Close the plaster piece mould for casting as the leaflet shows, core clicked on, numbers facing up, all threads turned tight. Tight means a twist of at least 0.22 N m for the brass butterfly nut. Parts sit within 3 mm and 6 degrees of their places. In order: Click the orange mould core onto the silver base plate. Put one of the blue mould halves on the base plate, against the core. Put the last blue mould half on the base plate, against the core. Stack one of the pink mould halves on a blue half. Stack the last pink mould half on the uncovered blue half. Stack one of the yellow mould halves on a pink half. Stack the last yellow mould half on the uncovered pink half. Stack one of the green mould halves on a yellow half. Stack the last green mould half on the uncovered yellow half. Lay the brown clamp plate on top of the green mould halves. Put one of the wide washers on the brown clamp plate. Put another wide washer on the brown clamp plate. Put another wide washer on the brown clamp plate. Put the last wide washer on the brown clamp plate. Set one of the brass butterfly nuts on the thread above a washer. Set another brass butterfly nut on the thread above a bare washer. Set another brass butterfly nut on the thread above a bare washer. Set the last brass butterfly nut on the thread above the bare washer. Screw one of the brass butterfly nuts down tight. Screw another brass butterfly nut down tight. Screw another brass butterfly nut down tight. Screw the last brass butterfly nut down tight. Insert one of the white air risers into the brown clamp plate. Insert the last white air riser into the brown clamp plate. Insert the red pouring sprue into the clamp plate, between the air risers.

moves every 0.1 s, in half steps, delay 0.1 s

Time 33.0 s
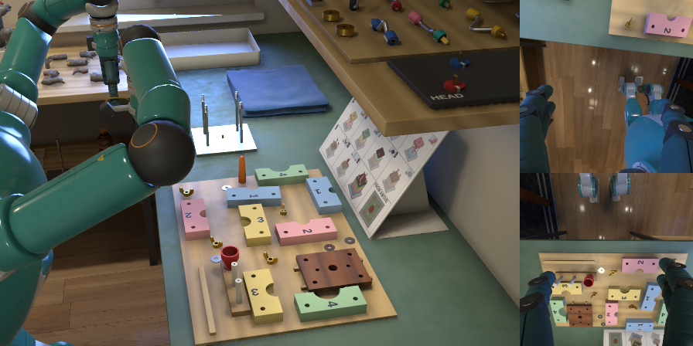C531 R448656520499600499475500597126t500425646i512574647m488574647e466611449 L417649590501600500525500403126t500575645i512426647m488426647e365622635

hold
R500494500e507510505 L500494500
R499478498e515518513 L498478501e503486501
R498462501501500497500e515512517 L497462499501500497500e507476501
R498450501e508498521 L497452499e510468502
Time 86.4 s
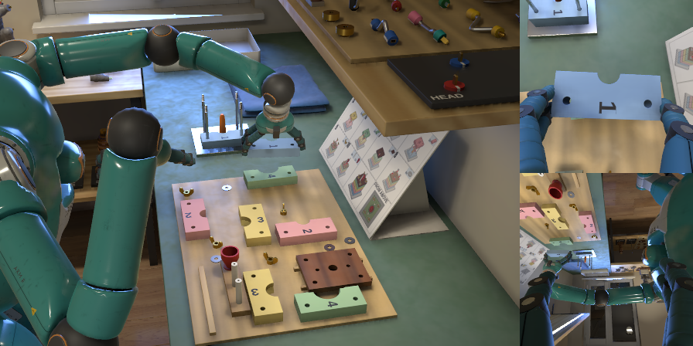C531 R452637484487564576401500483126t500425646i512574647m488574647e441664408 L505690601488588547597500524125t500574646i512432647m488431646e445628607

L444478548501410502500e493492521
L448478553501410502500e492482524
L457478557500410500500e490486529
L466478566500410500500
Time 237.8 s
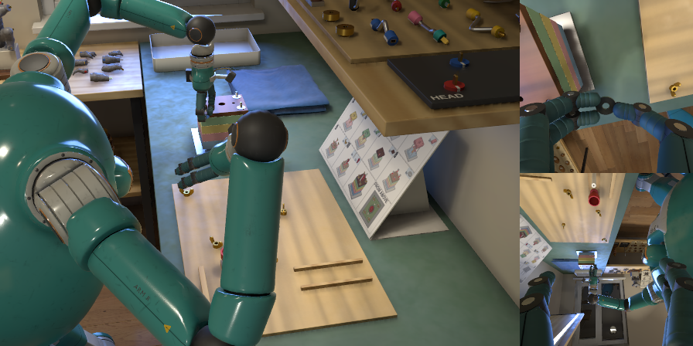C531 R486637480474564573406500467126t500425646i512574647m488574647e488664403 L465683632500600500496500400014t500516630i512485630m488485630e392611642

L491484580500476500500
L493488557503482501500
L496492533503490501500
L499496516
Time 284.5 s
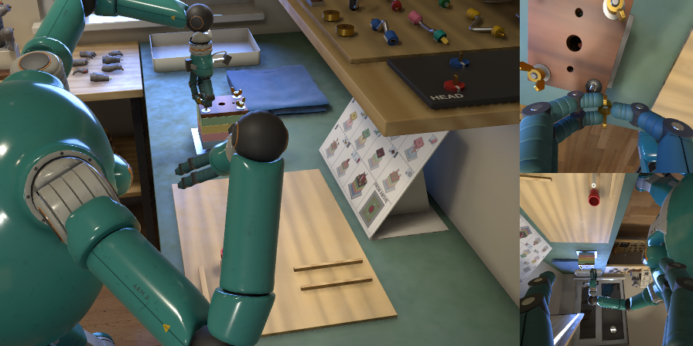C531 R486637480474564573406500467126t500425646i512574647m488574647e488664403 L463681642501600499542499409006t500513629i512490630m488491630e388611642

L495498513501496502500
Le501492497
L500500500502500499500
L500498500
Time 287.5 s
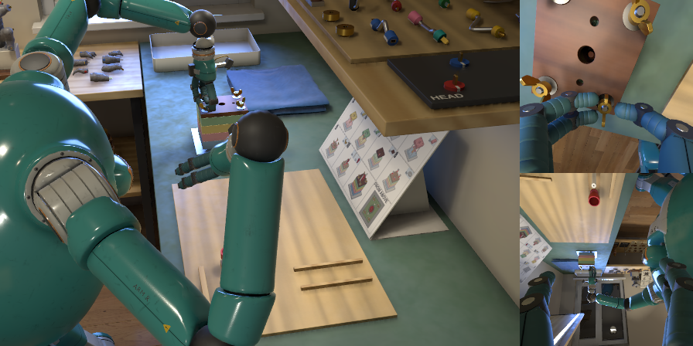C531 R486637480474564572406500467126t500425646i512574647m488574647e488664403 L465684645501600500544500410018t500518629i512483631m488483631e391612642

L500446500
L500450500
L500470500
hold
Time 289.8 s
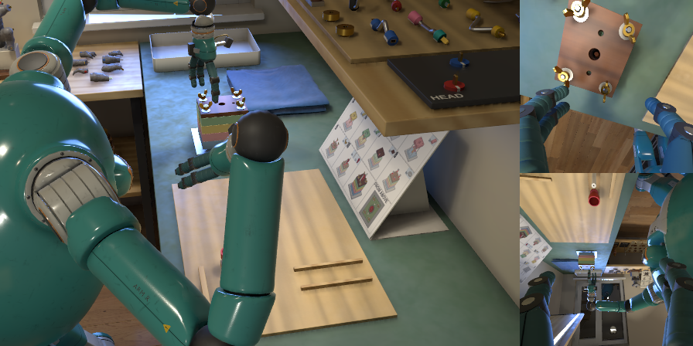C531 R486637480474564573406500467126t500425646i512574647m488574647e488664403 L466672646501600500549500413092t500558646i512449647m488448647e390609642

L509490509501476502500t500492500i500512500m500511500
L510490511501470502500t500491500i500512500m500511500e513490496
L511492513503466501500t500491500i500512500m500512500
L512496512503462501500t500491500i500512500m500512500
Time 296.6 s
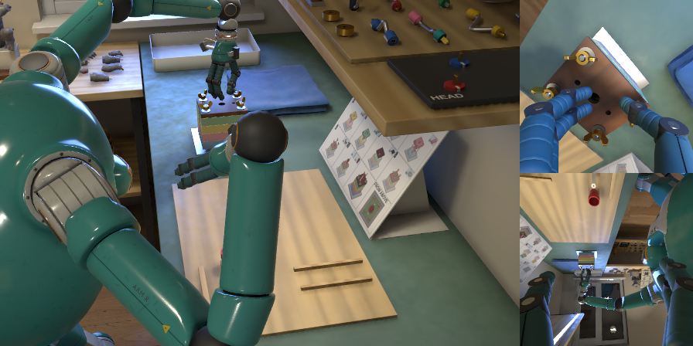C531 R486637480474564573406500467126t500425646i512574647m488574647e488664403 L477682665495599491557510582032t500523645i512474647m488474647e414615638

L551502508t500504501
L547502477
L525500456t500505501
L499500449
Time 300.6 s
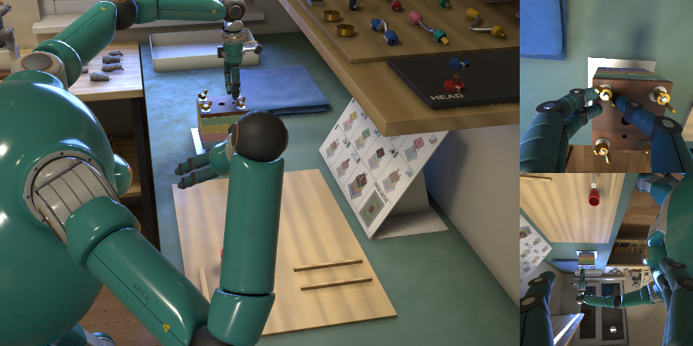C531 R486637480474564573406500467126t500425646i512574647m488574647e488664403 L483683667500600500515500401018t500521646i512484647m488488646e414618639

L503502501500512500500t500495499i500506499
L503502501500512500500t500493498i500508498m500502500
L503502501500510500500t500492497i500509497m500503499
L504502500500506500500
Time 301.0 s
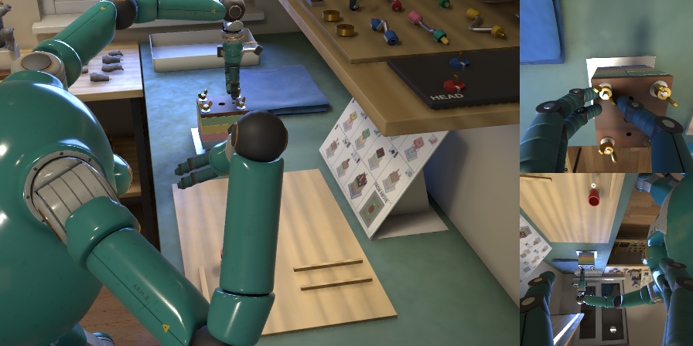C531 R486637480474564573406500467126t500425646i512574647m488574647e488664403 L483683667500600500509500400018t500521646i512483648m488489646e414618639

Lt500493498i500508497m500501499
L500500500500500500500
hold
hold
hold
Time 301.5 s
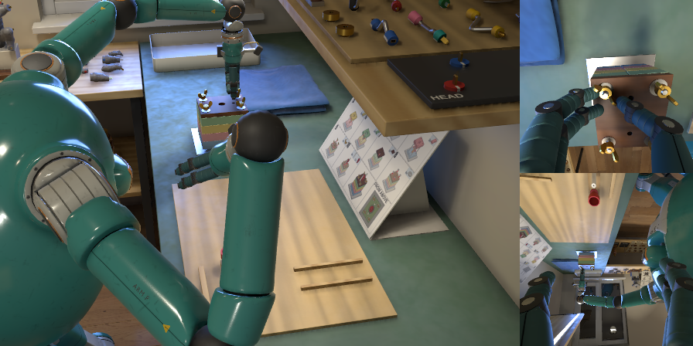C531 R486637480474564573406500467126t500425646i512574647m488574647e488664403 L483683667500600500508500400017t500521646i512483647m488490645e414618639

hold
L503502501500510500500t500493498i500509497
L503502501500520500500t500485495i500515495m500506498
L501500502500524500500t500475489i500523491m500513495
L504500503500524500500t500467483i500529486m500519491
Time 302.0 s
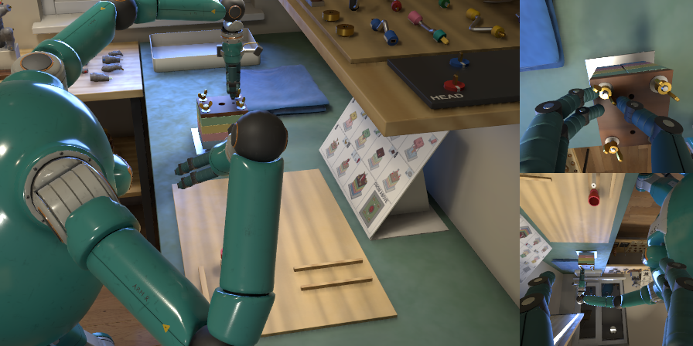C531 R486637480474564573406500467126t500425646i512574647m488574647e488664403 L483683667500600500497500400013t500519646i512483647m488495643e414618639

L504502503500524500500i500530485
L504500504499526498500i500530485
L504500507499526498500t500472485m500502499
L504500504500524500500
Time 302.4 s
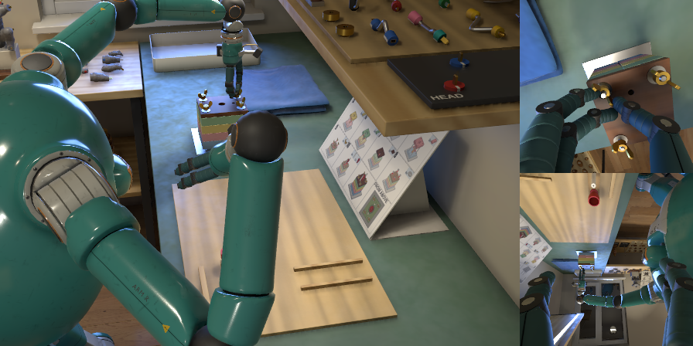C531 R486637480474564573406500467126t500425646i512574647m488574647e488664403 L482683667500600499480499402003t500516645i512484647m488507637e414618639

L504500504502518499500t500473485
L504500504500512500500
L504500504500510500500t500473486m500500501
L506500504499510498500
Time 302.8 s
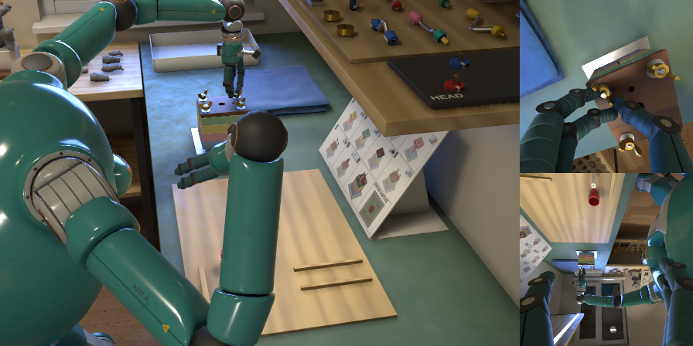C531 R486637480474564573406500467126t500425646i512574647m488574647e488664403 L482683667499600500471500404004t500516645i512484647m488507638e414619639

L506500504499510498500
L506500504500510500500
L506500504500510500500t500474487i500529486
L506500504499510498500
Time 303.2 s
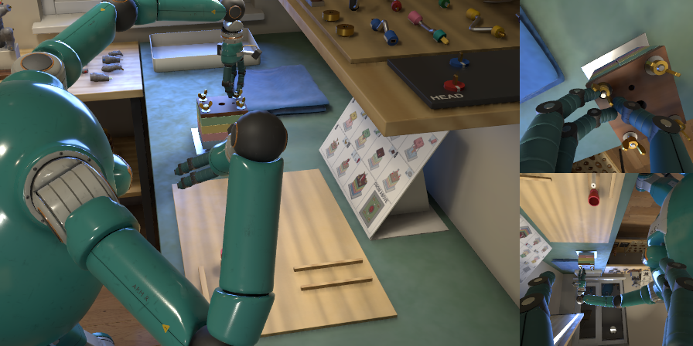C531 R486637480474564573406500467126t500425646i512574647m488574647e488664403 L482683668499600500465500406004t500516645i512484647m488507638e414619639

L505500502499510498500
L505500502502512499500
L506500504502512499500t500475488i500528487m500499500
L506500504499510498500
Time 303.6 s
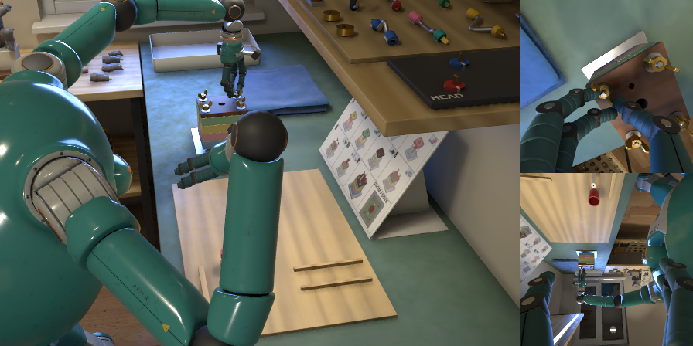C531 R486637480474564573406500467126t500425646i512574647m488574647e488664403 L482683668499600501460500408004t500517645i512484647m488507638e414619639

L505500502499510498500
L507500501500510500500t500475488
L507500501500512500500
L507500501499512498500
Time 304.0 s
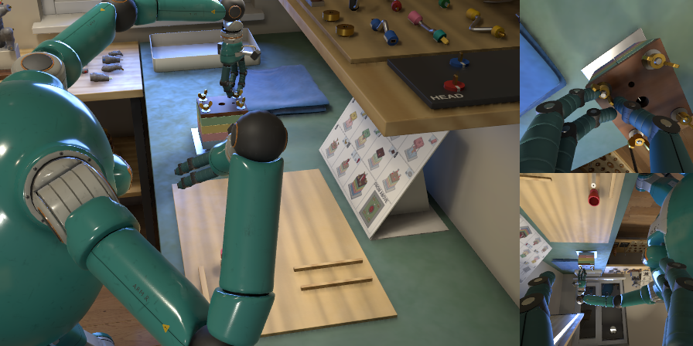C531 R486637480474564573406500467126t500425646i512574647m488574647e488664403 L482683668499600500455500411005t500517645i512484647m488506638e414619639

L501500502500500500500
hold
L503502501
hold
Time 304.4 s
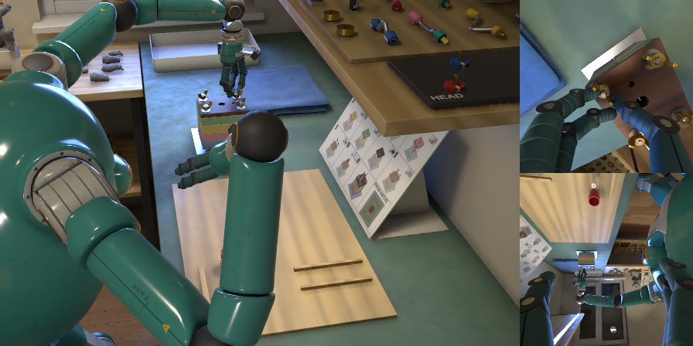C531 R486637480474564573406500467126t500425646i512574647m488574647e488664403 L482683668499600500456500410004t500516645i512484647m488506638e414619639

hold
L501500502500500500500
hold
Li500530486
Lm500502499
hold
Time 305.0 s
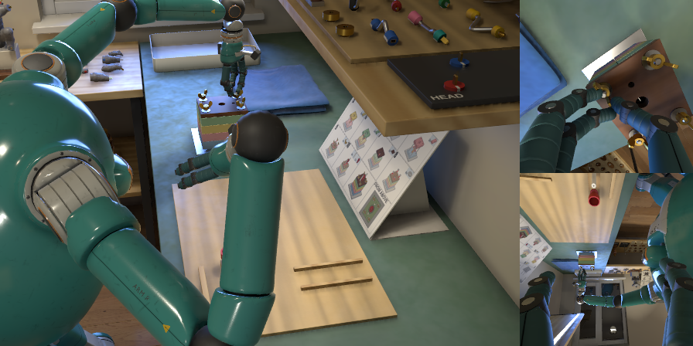C531 R486637480474564573406500467126t500425646i512574647m488574647e488664403 L482683668500600501456500410000t500514645i512487646m488506638e413619639

L500504500498500501500t500487495i500515494m500501500
L500504500498496501500t500499499i500501499m500500501
L500504500498492501500t500501500i500498500m500498500
L500504500498490501500t500502500i500497500m500497501
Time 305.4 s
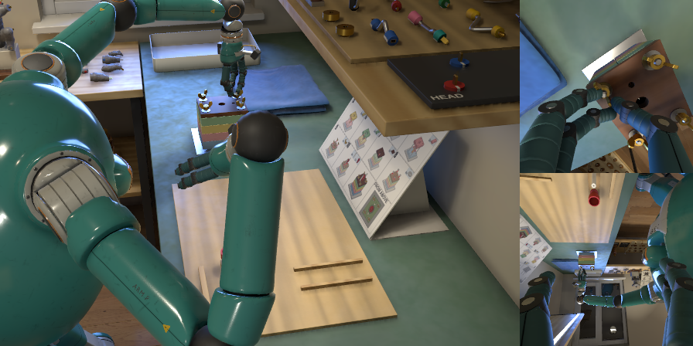C531 R486637480474564573406500467126t500425646i512574647m488574647e488664403 L482683668500600500458500409001t500515645i512487646m488506638e413619639

L500500500500488500500t500503500i500495501m500495501
L500494500500490500500t500506500i500493501m500487504
L500488500500494500500t500506500i500493500m500478506
L500482500t500502500i500497500m500480506
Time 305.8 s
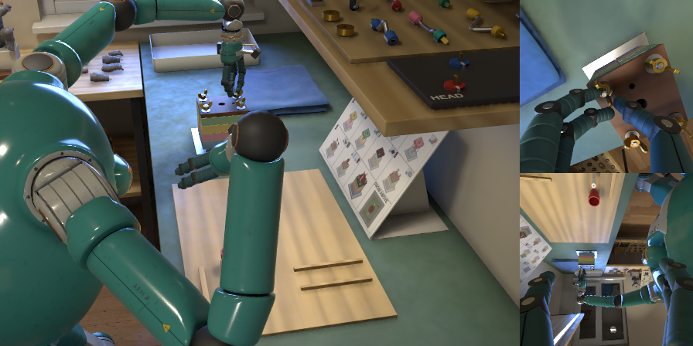C531 R486637480474564573406500467126t500425646i512574647m488574647e488664403 L482682668500600500465500406012t500520645i512482647m488498640e413618639

L500480500500498500500
L500482500500496500500t500499500m500494502
L499482498500488500500m500497501
L496480496500474500500m500499501
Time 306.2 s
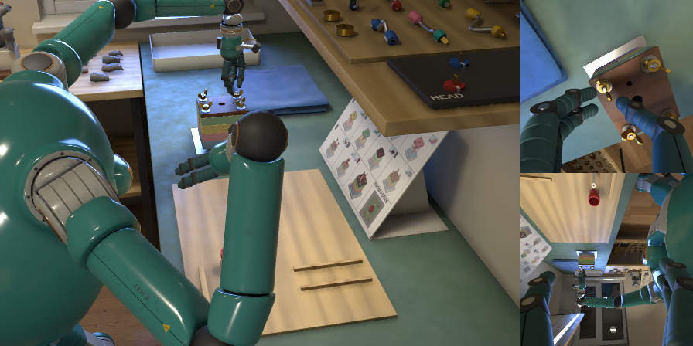C531 R486637480474564573406500467126t500425646i512574647m488574647e488664403 L482678668500600500468500405023t500521645i512480646m488482645e413617639

L493480490500456500500t500507500i500494500m500493501
L491484487503436501500m500493501
L490490485503422501500
L489494483503416501500
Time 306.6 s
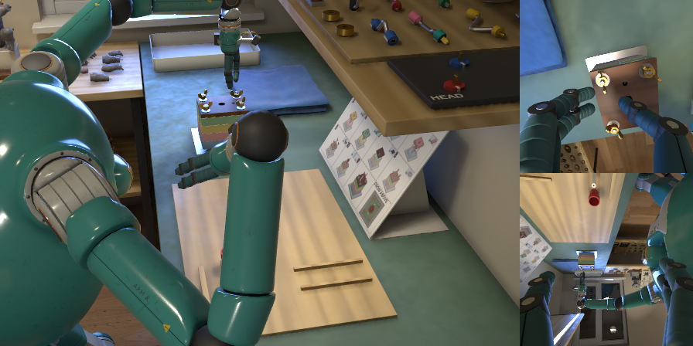C531 R486637480474564573406500467126t500425646i512574647m488574647e488664403 L481674665500600501507501400034t500526645i512476646m488476647e410614639

L489496483503412501500e487486500
Re497500499 L489498483503410501500e488484499
L489498483501410502500e490488498
L487500482501410502500e492494502
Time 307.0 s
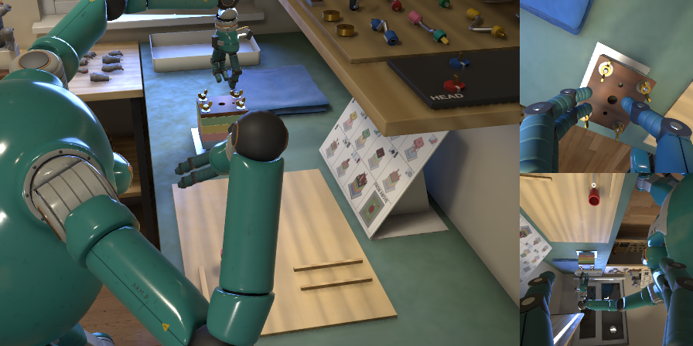C531 R486637480474564572406500467126t500425646i512574647m488574647e488664403 L478673662498600502568503426036t500528645i512474646m488474647e407611639

L488494481501410502500e493488499
L489496483501410502500
L488500484499410503500
L488496484499408503500
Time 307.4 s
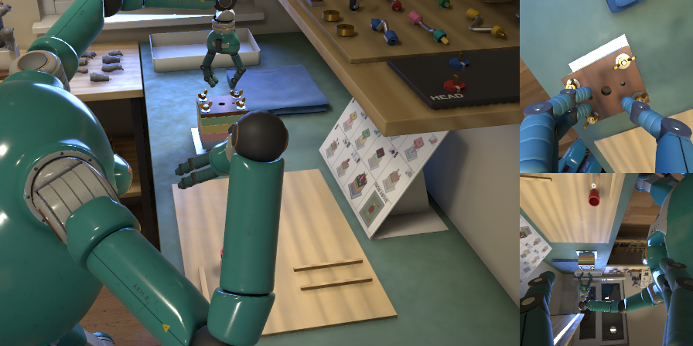C531 R486637480474564572406500467126t500425646i512574647m488574647e488664403 L476673658496600501599504486036t500528645i512474646m488474647e405610639

L489498483500410504500
L489498483499410503500
L489498483499410503500
L488496484499410503500e487488500
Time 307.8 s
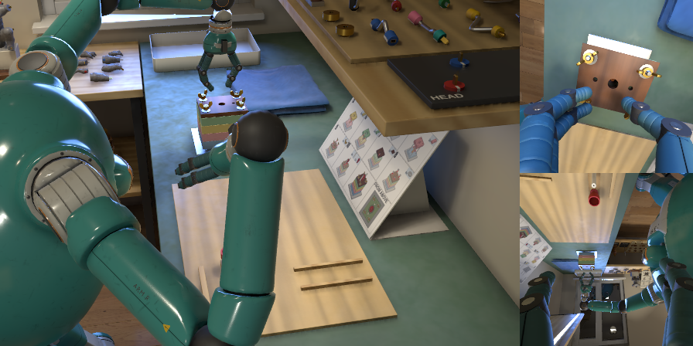C531 R487637480474564573406500467126t500425646i512574647m488574647e488664403 L473672654495600497585506552036t500528645i512474646m488474647e402609640

L488496484499412503500
L488498484498410501500
L487500482496410502500
L487496482498410501500
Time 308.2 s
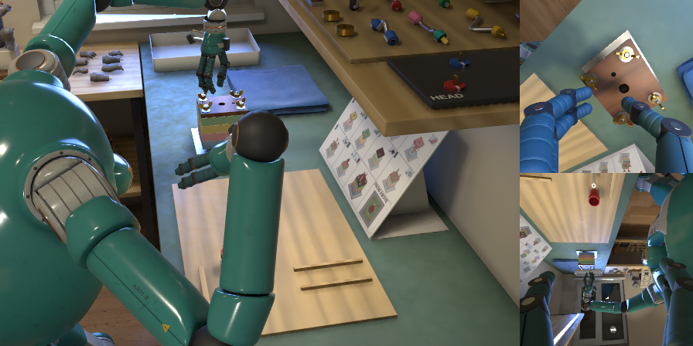C531 R486637480474564573406500467126t500425646i512574647m488574647e488664403 L470672650498600493533508594036t500528645i512474646m488474647e397607640

L488498484498412501500
L489502483497416499500
L490506485497426499500e475492499
L493510490498442501500
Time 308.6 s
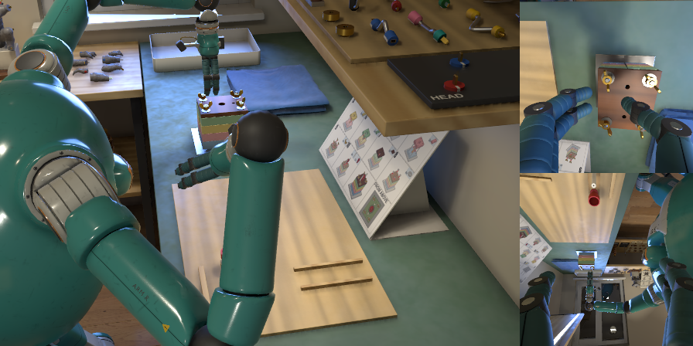C531 R486637480474564572406500467126t500425646i512574647m488574647e488664403 L468672646504600491469509595036t500528645i512474646m488474647e391606641

L495512494498462501500
L496512497500480500500
L499510498500492500500
hold
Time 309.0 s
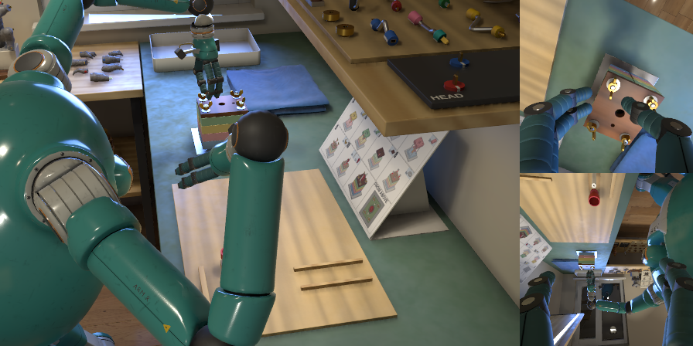C531 R486637480474564573406500467126t500425646i512574647m488574647e488664403 L467674645506600492447510584036t500528645i512474646m488474647e390606641

hold
L500500500
hold
L498506501500504500500
L498520501500512500500
